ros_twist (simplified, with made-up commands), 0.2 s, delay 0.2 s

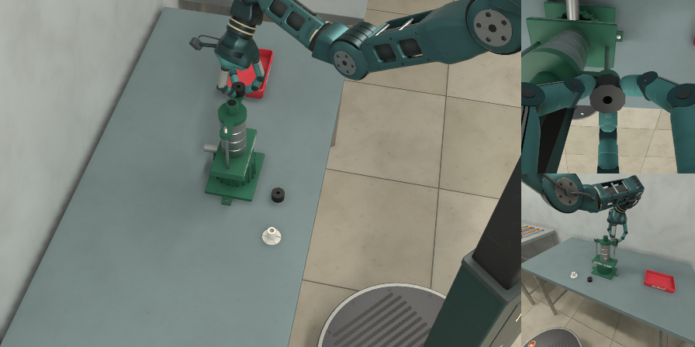R 566 174 253, 1 0 -100, 26 -96 1, 25, tips 0 -21 151, 18 10 151, -18 10 152. Base. Camera -355 781 1363, 49 -36 -79, -59 -81 0

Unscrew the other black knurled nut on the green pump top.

twist: {linear: {x: -0.006, y: 0.000, z: 0.001}, angular: {x: 0.01, y: -0.03, z: 0.76}}
gripper: {position: 0.028}
thumb: {thumb_x: 0.000, thumb_y: -0.025, thumb_z: 0.010}
index: {index_x: 0.036, index_y: 0.021, index_z: 0.016}
middle: {middle_x: -0.036, middle_y: 0.026, middle_z: 0.015}
cmd_vel: {linear: {x: 0.000, y: 0.000}, angular: {z: 0.00}}
